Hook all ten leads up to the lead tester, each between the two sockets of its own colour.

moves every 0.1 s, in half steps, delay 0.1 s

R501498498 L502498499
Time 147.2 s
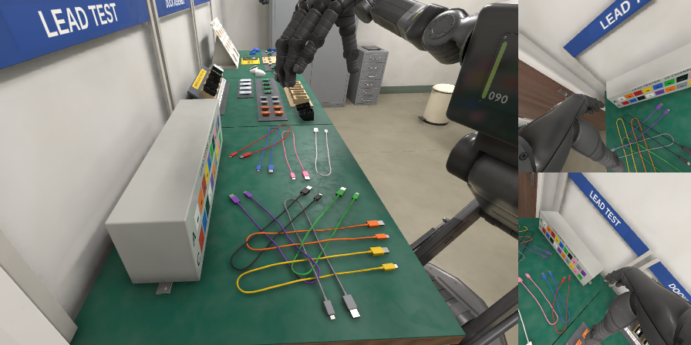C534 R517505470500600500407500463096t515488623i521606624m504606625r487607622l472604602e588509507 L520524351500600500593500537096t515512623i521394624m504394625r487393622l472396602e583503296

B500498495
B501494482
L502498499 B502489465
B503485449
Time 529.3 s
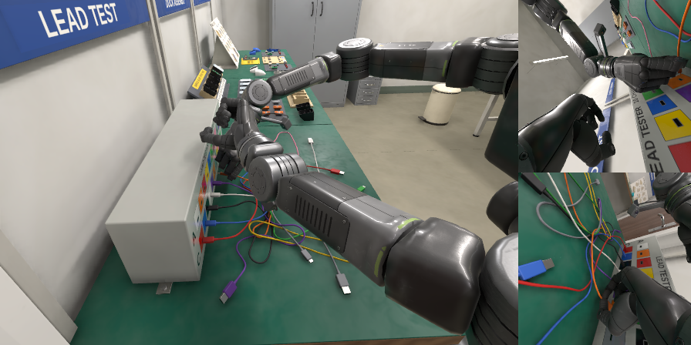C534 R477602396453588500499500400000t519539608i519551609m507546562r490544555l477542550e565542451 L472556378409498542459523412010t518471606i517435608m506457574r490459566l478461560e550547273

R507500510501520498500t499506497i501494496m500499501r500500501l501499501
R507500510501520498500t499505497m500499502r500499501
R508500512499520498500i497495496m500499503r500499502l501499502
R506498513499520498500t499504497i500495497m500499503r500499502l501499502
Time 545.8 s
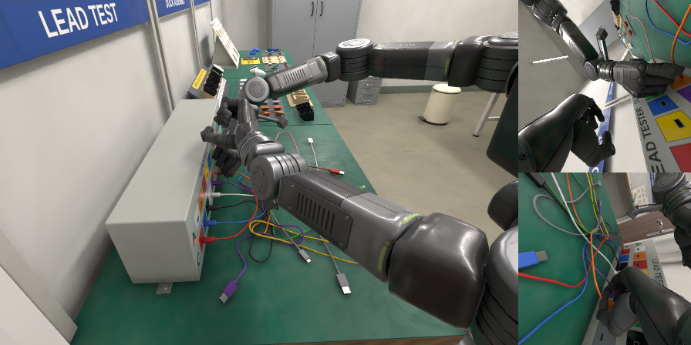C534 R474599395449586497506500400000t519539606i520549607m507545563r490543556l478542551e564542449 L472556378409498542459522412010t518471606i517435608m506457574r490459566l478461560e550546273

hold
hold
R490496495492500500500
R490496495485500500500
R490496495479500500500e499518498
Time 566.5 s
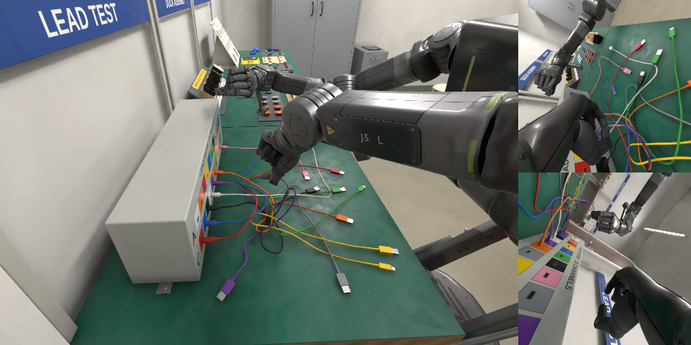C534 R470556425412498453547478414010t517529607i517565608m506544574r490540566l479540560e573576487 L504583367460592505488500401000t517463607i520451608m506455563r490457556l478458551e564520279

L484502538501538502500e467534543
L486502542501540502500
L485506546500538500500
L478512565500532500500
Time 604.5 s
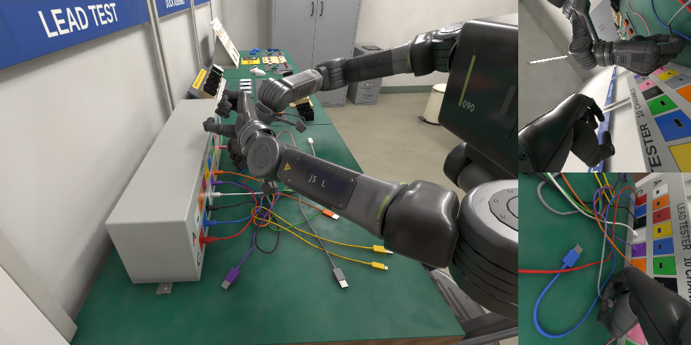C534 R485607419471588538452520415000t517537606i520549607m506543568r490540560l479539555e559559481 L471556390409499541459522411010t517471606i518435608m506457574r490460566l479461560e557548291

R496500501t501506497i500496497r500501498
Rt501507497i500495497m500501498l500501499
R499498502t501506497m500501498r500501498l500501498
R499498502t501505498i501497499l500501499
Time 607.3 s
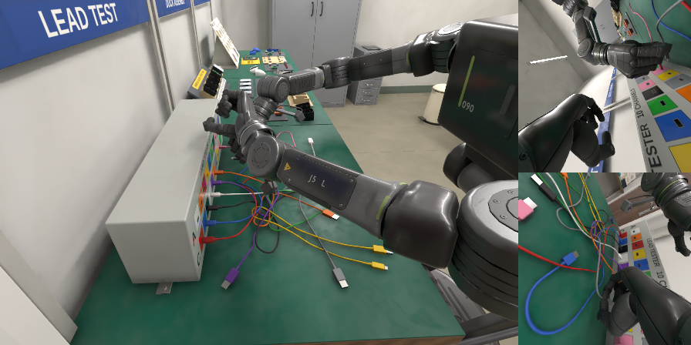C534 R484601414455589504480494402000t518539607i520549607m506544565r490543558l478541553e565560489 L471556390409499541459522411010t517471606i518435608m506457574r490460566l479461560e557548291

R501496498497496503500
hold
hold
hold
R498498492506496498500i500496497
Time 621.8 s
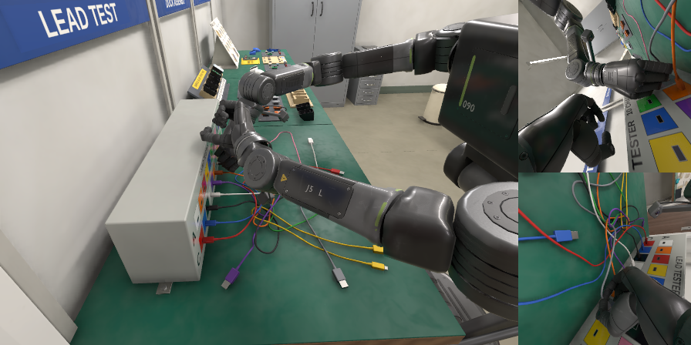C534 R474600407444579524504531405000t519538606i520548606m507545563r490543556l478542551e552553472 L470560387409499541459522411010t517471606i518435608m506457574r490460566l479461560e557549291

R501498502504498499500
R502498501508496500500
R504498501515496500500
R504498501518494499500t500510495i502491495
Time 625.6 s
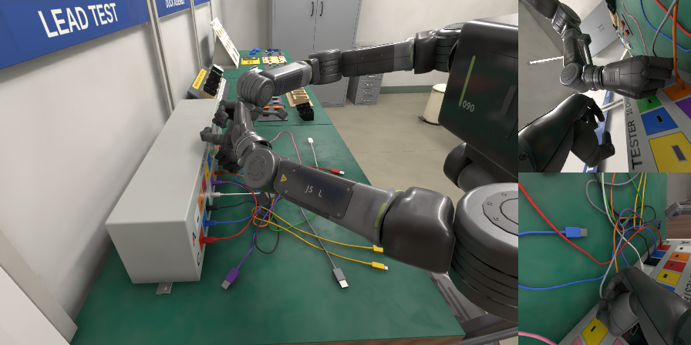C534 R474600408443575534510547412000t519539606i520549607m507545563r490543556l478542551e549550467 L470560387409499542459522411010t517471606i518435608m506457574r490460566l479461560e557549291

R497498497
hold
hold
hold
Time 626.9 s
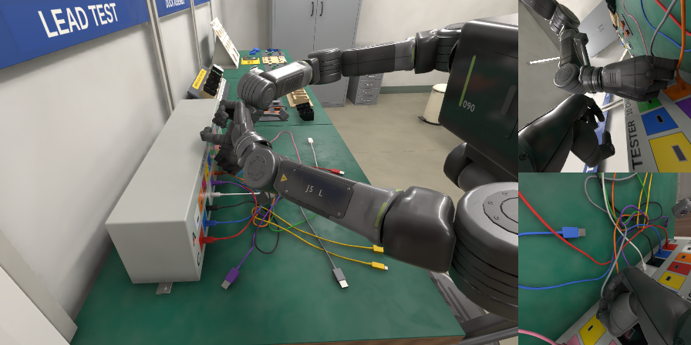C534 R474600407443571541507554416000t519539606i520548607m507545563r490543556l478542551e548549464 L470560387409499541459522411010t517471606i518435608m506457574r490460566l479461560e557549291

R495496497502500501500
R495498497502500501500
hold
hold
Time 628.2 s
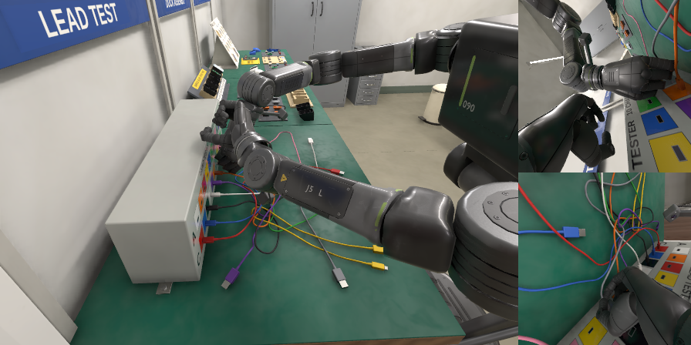C534 R474600407442575532510546412000t520539606i520548607m507545563r490543556l478542551e549551468 L470560387409499542459522411010t517471606i518435608m506457574r490460566l479461560e557549291

hold
hold
R495498497504500501500t502524482i505479481 L497492489
R493498498507502502500t504529476i507475475e492488488 L494486479
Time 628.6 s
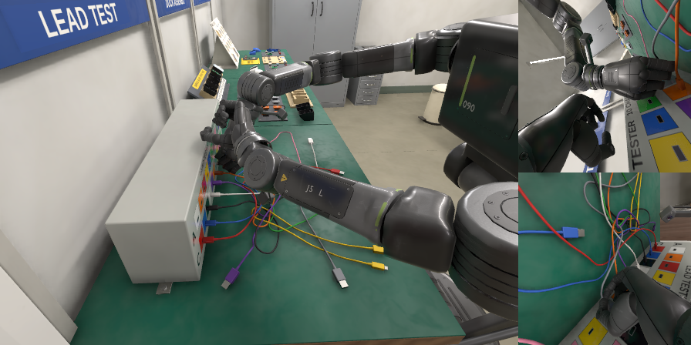C534 R474600407442576529511543410000t520539606i520548607m507545563r490543556l478542551e550551468 L470560387409499541459522411010t517471606i518435608m506457574r490460566l479461560e557549291

R493498498511502503500i507475474 L494488481
R493498498511502503500t504529475
R493500498511502503500
R491498498511502503500
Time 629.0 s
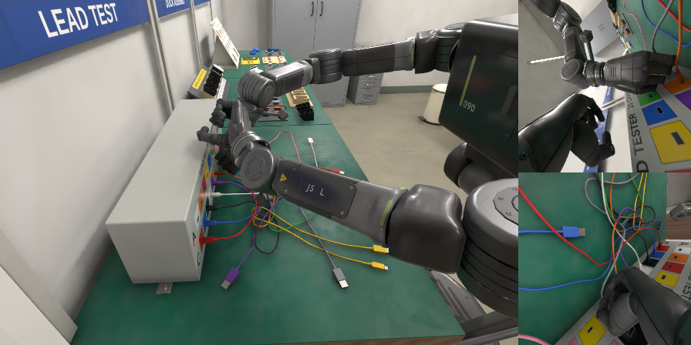C534 R473600407441573534509548413000t520540606i520549607m507545563r490543556l478542551e549549467 L469559385409499541459522411010t517471606i518435608m506457574r490460566l479461560e557547290

hold
R491496497
R491498498499500502500
R490498501494500502500 L502498499
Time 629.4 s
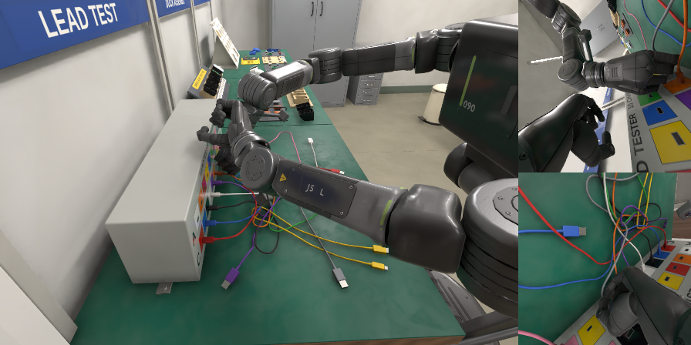C534 R473600407441571538508552415000t520540605i520549607m507545563r490543556l478542551e548549465 L469559385409498541459522411010t517471606i518435608m506457574r490460566l479461560e557547290

hold
hold
hold
hold
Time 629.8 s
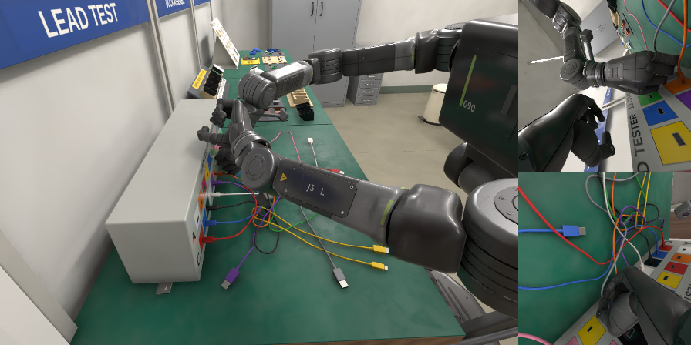C534 R473600407441572536508550414000t520540605i520549607m507545563r490543556l478542551e548549466 L469559385409499542459522411010t517471606i518435608m506457574r490460566l479461560e557547290

hold
L498500501
hold
Rt503529475
L499498498
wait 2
R489498499502500501500
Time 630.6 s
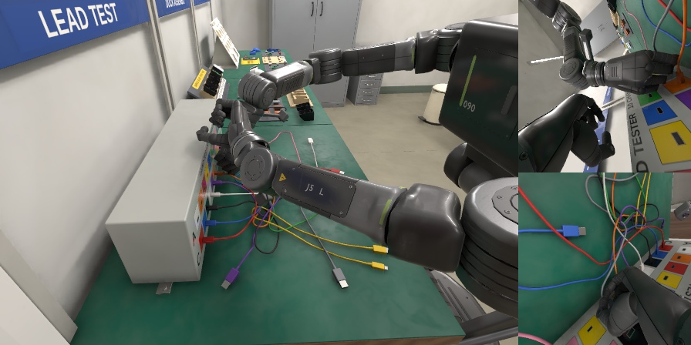C534 R473600407441572536508550414000t520541606i520549607m507545563r490543556l478542551e548549466 L469559385409498542459522411010t517471606i518435608m506457574r490460566l479461560e557547290

R489498499503498503500
R487496500506498505500
hold
R488496502499500502500
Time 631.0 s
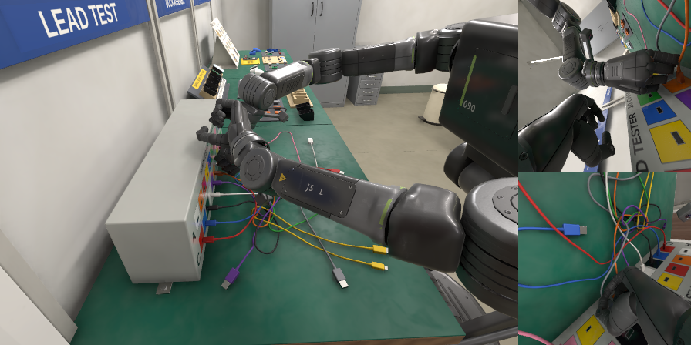C534 R473600407439570537509552415000t521540606i519550607m507545563r490543556l478542551e548549466 L468559385409498541459522411010t517471606i518435608m506457574r490460566l479461560e557547290

R488496502494500502500
R488496502490502503500
R488496502490502503500
hold
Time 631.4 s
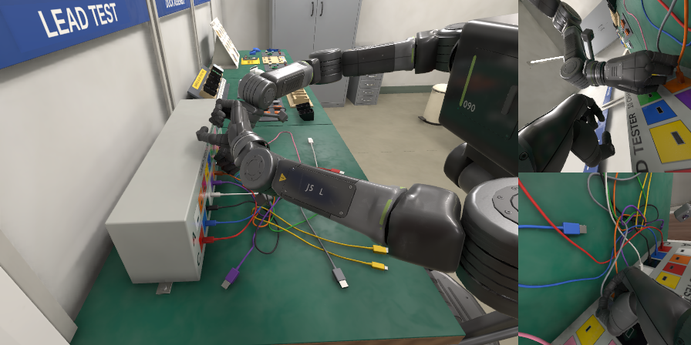C534 R472600407439571534509549413000t521541606i520550607m507545563r490543556l478542551e549550466 L468559385409498541459522411010t517471606i518435608m506457574r490460566l479461560e557547290

hold
R490498501
hold
hold
hold
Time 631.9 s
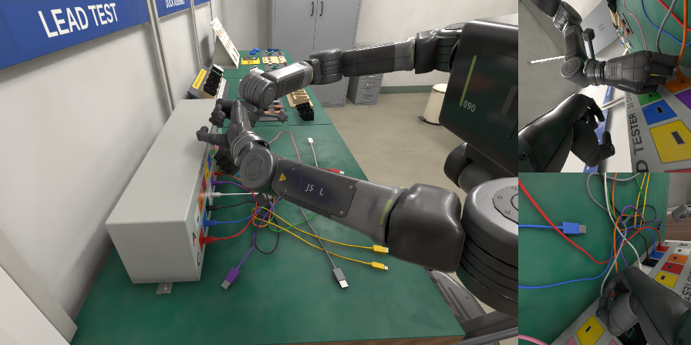C534 R472600406438572532509548413000t521541606i520550607m507545563r490543556l478542551e549550467 L469559385409498541459522411010t517471606i518435608m506457574r490460566l479461560e557547290

R490498503491504498500
R493498504483504499500
R493498504475504499500
R494498506472506498500
R494498506470506497500
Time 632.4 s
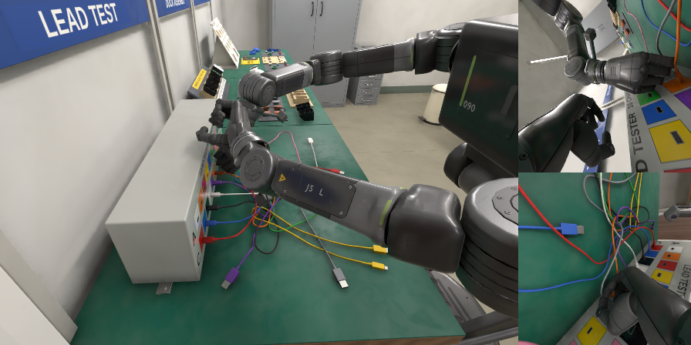C534 R472600406439575526509539408000t521541606i519550607m507545563r490543556l478542551e551552470 L468559385409499541459522411010t517471606i518435608m506457574r490460566l479461560e557547290

R495496504468506497500
R494494502468504499500
R494492502469504501500
R494492502471506500500
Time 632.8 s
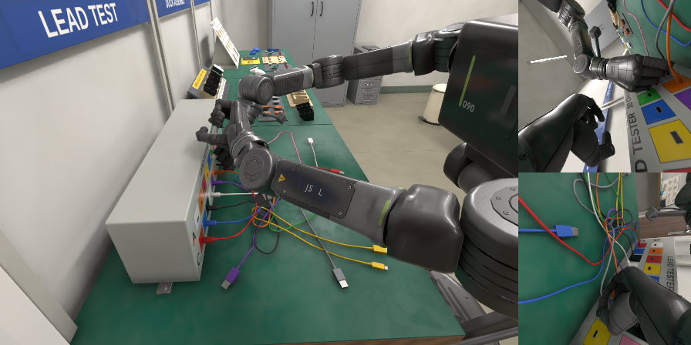C534 R472600406441580511508520402000t521541606i519550607m507545563r490543556l478542551e554556475 L468559385409499541459522411010t517471606i518435608m506457574r490460566l479461560e557547290

R493494504477506501500 L502498499
hold
R494496502494502502500
hold
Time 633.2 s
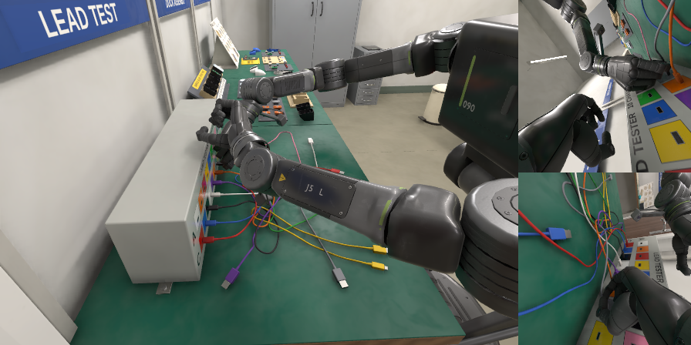C534 R472600406442581501505505400000t521541606i519551607m507545563r490543556l478542551e557560478 L468559385409499541459522411010t517471606i518435608m506457574r490460566l479461560e557547290

hold
R492496502496502501500
R490496501492502502500
R487496500
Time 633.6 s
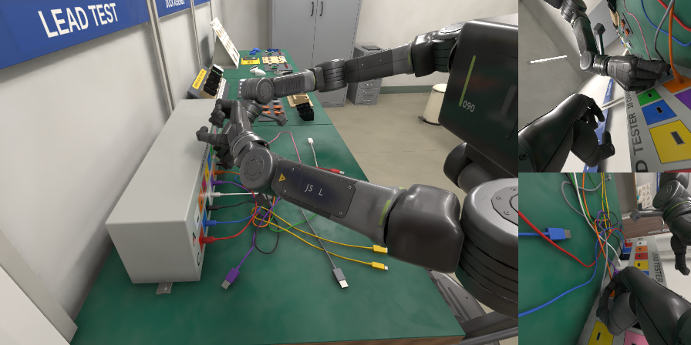C534 R472600406441581499505503400000t521541606i519551607m507545563r490543556l478542551e557560478 L468559385409499541459522411010t517471606i518435608m506457574r490460566l479461560e557547290

R487496500497502503500
hold
R488498502
hold
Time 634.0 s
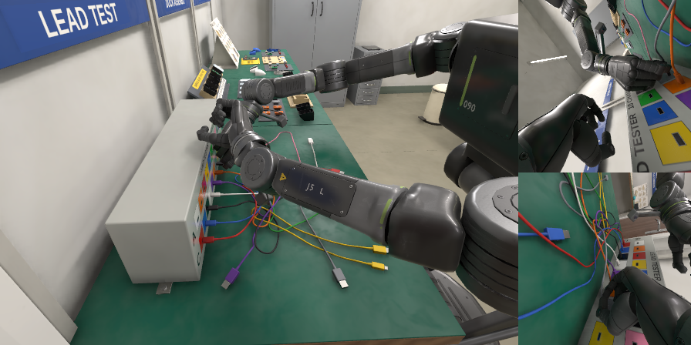C534 R472599406441581498504500400000t521541606i519551607m507545563r490543556l478542551e558561478 L469559385409498542459522411010t517471606i518435608m506457574r490460566l479461560e557547290

hold
hold
R496498499t502525479i507475478 L505504490498496492500
R502498499t499513491i503488491m499500503r500500503l501498502 L513508479497492484500
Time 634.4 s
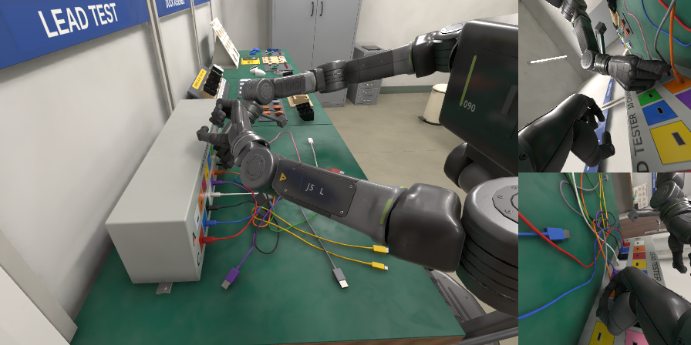C534 R472600406441580497505500400000t521541606i519551607m507545563r490543556l478542551e558561478 L469559385409499541459522411010t517471606i518435608m506457574r490460566l479461560e557547290

R504500499t497496499i499507499m499497507r500496506l500499505 L520512469495488476500
R504498499501500502500t496489501i498514501m500498510r500498505l500498505 L525516465494486473500
R508488498t495487501i498515501e500490506 L530516462493486469500
R512474498t496487502m500501504r500500502l501500502 L530516460493486469500
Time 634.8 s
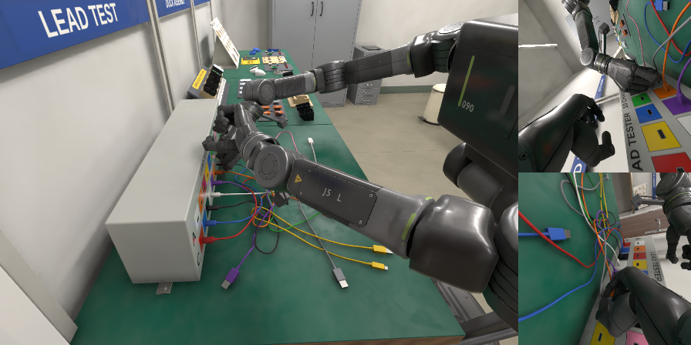C534 R473600406440580498504500400001t519535605i518560607m506543572r490541562l478539556e558561479 L472563378407516533471525408010t517471606i518435608m506457574r490460566l479461560e561548284

R517468495499504498500t498491501i500503501r500500502l501500502 L530516460491484469500
R524472489499510496500t500499500i500499500r500500502 L530520460490484467500
R533472479498516492500t501503499r500500502l500500502 L530518460492484467500
R544468472499522490500t501504500i500499500r500500502 L530516460492484467500
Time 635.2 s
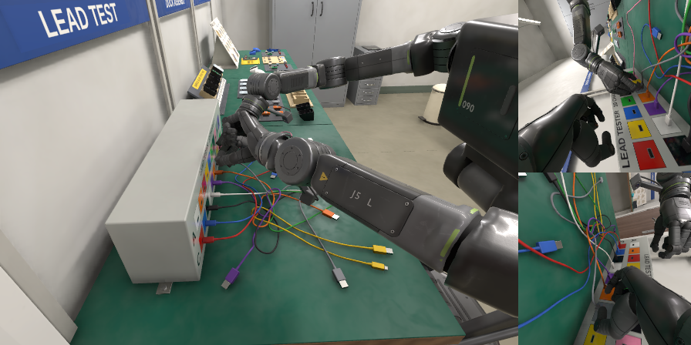C534 R476595405441581500500500400013t517526607i518565608m506544574r490541564l479539558e558558481 L478568370410538522487524404010t517471606i518435608m506457574r490460566l479461560e566548277

R554464465498526488500 L530518460492484467500
R555460462498530488500 L528518460492484467500
R554462463498528488500 L528520460492484467500
R547468469498526488500 L528520460490484467500
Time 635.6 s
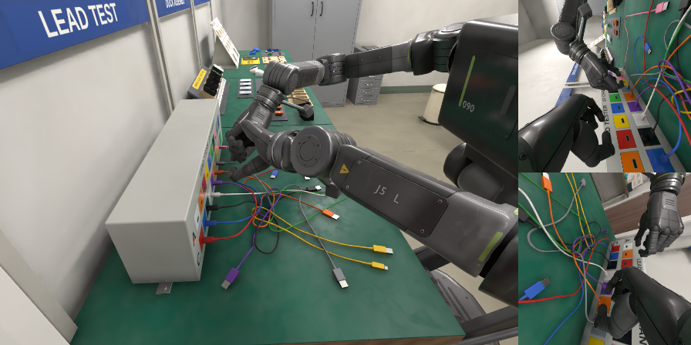C534 R486588398448585509482500402010t517529607i518565608m506544574r490541565l478539559e558556481 L483572361419558510503520402010t517471606i518435608m506457574r490460566l479461560e569545272

R537476476499520490500 L528518460490484467500
R526482484498514494500 L528518462492484467500
R514490492499506496500 L528518462492484467500
L526518461492486467500
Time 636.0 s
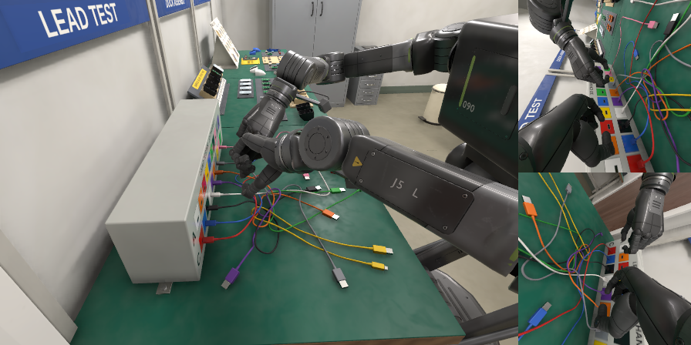C534 R493584394455588514470500405010t517529607i518565608m506544574r490541565l478539559e555554479 L489577353434575498517512402010t517471606i518435608m506457574r490460566l479461560e571541269

L524516463491486471500
L522516468492488473500
L518510478494490479500
L512506484496492487500
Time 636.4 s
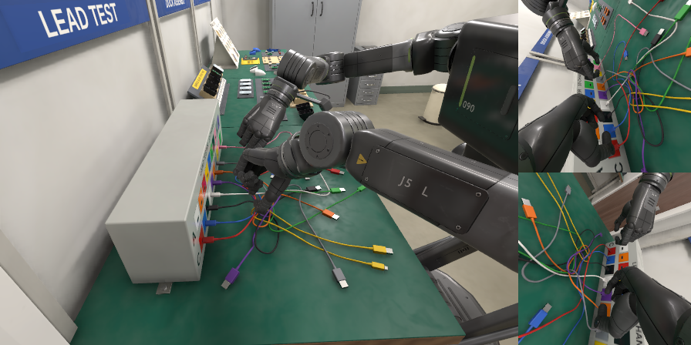C534 R493584394455588514470500405010t517529607i518565608m506544574r490541565l478539559e555554478 L494581345451586488527503404010t517471606i518435608m506457574r490460566l479461560e573538268

L508502491498496492500
hold
hold
hold
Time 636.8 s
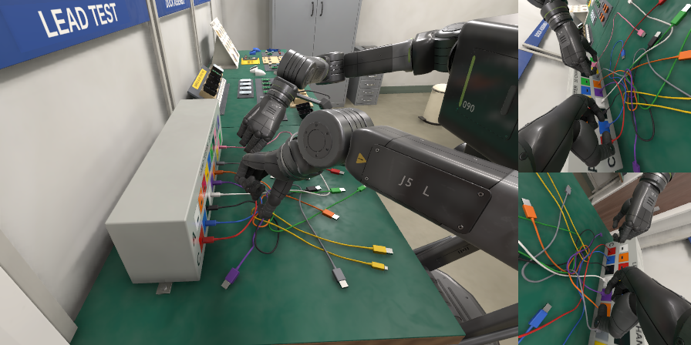C534 R493584394455588514470500405010t517529607i518565608m506544574r490541565l478539559e555554478 L496582344455588486530500404010t517471606i518435608m506457574r490460566l479461560e573537268

hold
hold
hold
L503498503
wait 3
R495490512498496507500 L508496498500490500500t500498499i500502499
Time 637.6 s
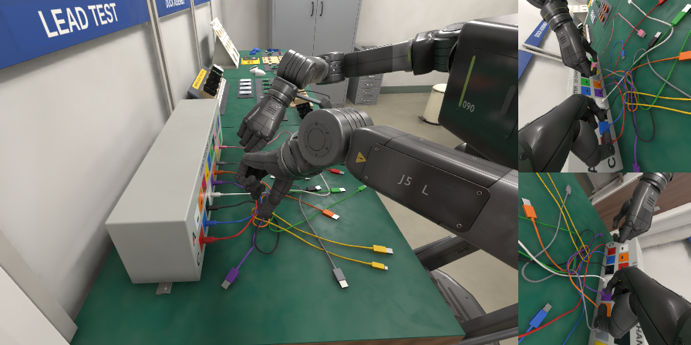C534 R493584394455588514470500405010t517529607i518565608m506544574r490541565l478539559e555554478 L496582344455588486530500404010t517471606i518435608m506457574r490460566l479461560e572537268

R489484526494492516500 L515498493502482499500t501492497i501507497m500500498r500500498l500500498
R481478541491488526500 L522498491502472499500t500498499i500502499m499500500r500500499l500500499
R475476549488484531500 L529500491502466499500t501493498i501507498m500500498r500500498l500500498
R472472552488484531500 L531498491500464500500t500502502i500498502m500500501r500500501l500500501
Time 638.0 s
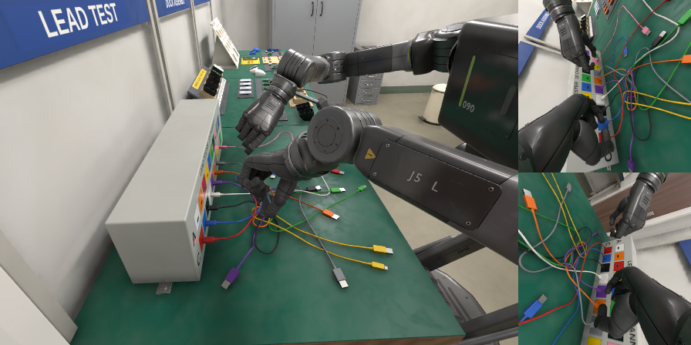C534 R491581398447584509475495403010t517529607i518565608m506544574r490541566l478539559e559555483 L498582342457589482540501408003t518466604i518440606m506457573r490460565l479461559e574537267

R471472555487482533500 L529500487501462498500t500499500i500503500m501500500r499500500l501500500
R470472553487482533500 L529498487501462498500t499504502i499497502m500500502r500500501l500500501
R470472553487482533500 L529500487502460499500l500500501
R472472552487482533500 L530498489502460499500t500502501
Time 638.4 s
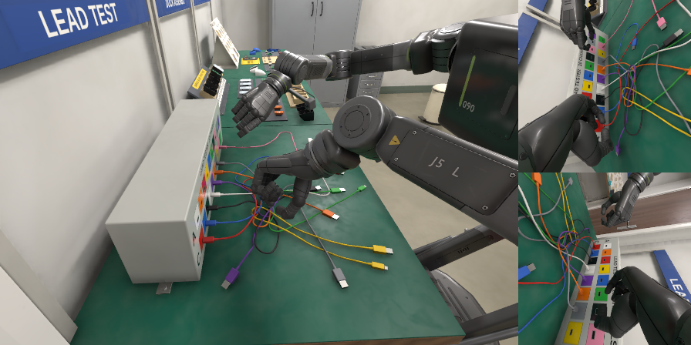C534 R484576408429570495489482402010t517529607i518565608m506544574r490541566l478539559e567555494 L504583340464589473562501421002t518466605i518441607m507457574r490460565l479461559e575538266

R472472552489484533500 L529498487502462499500i500499500
R470472553489484533500 L529498487502464499500
R469472551489484533500e523550499 L529500487502464499500
R471474550489484533500 L530500489501464498500e487496512
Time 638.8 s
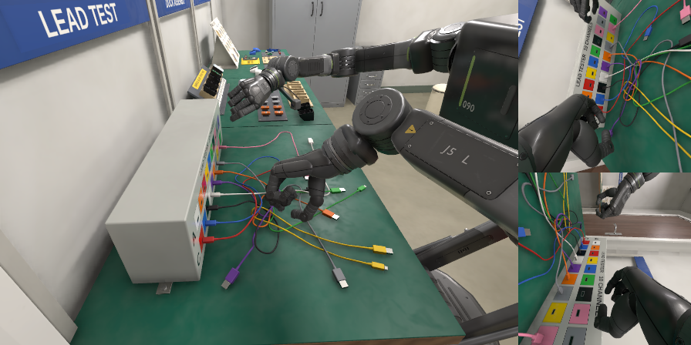C534 R477570418417552481505473404010t517529607i518565608m506544574r490541566l478539559e574555500 L510583337472590466580502440005t518468606i518438608m506457575r490460566l478461560e574539266

R471474550489482533500 L530500489499462498500
R470470553488482535500 L529498487499462498500
R472472552488482535500 L529500487501462498500
R473472548489484533500 L529500487501462498500
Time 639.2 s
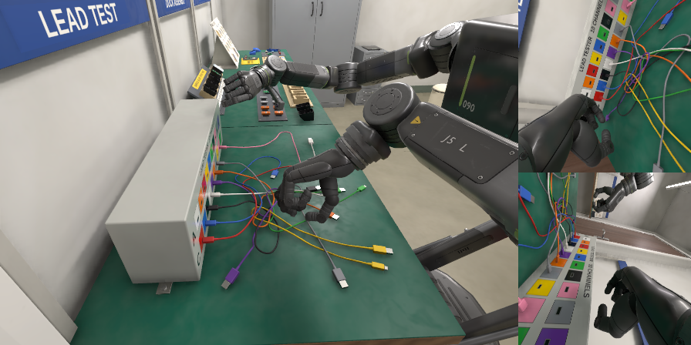C534 R471564428411531467523468408010t517529607i518565608m506544574r490541566l478539559e576569495 L516583334483590461593502463005t518468606i518438608m506457575r490460566l479461560e572539269

R473474544490486530500 L531500486502460499500
R479480535493490525500 L529500487502460499500
R487482525493492519500 L530500489502462499500
R493488512 L529502491499462498500e479492521
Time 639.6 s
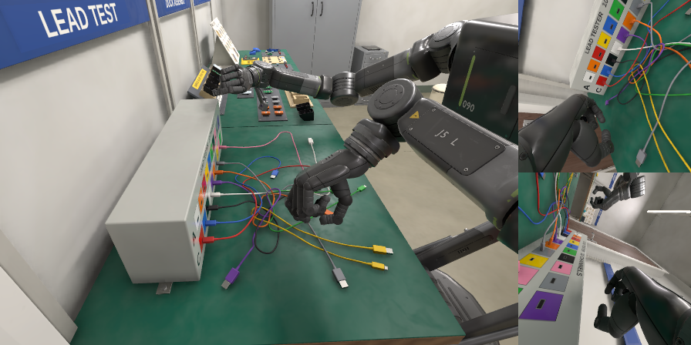C534 R465559436410511457538468413010t517529607i518565608m506544574r490541566l478539559e572575487 L522583332494591459599501489005t518468606i518438608m506457575r490460566l479461560e569541272

R499494504499498504500 L527504492499462498500e478480523
R502496499 L525504494499462498500e477476526
L524506497500462500500e478480525
L524508497500462500500e479476527
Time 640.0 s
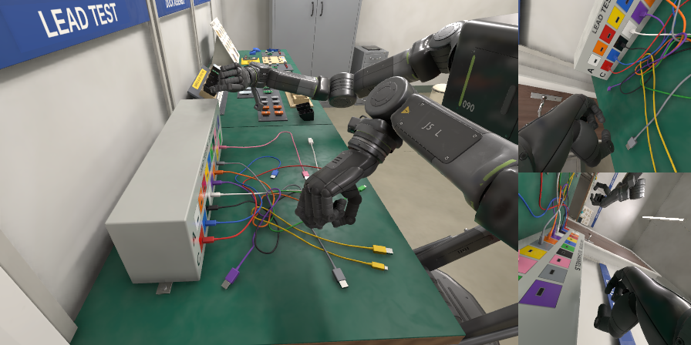C534 R465558438411506455542468415010t517529607i518565608m506544574r490541566l478539559e571575486 L528584330506591460599500515005t518468606i518438608m506457575r490460566l479461560e565538276

L522510497500460500500e478464525
L522510497500460500500e479454527
L522508497500462500500e481454529
L524506497500462500500e485458527
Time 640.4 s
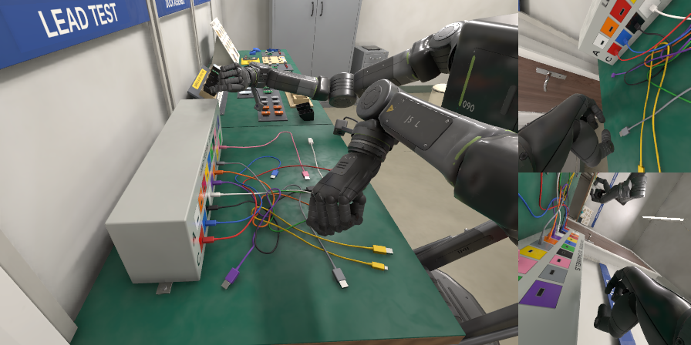C534 R464558438411506455541468415010t517529607i518565608m506544574r490541566l478539559e571575486 L532587330516591463591500541005t518468606i518438608m506457575r490460566l479461560e561532281

L524508497500462500500e486466529
L522508497500460500500e487472527
L522508497500460500500e489480524
L522506497500460500500e491486519
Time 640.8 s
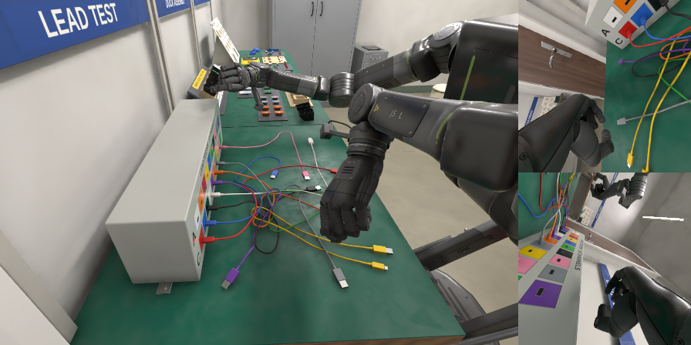C534 R465558438411506455541468415010t517529607i518565608m506544574r490541566l478539559e571575486 L537589330525591468577501564005t518468606i518438608m506457575r490460566l479461560e558525286

L524508497500462500500e493490517
L524508497500462500500e495488512
L524510497502462499500e496488514
L522510497502462499500e497482511
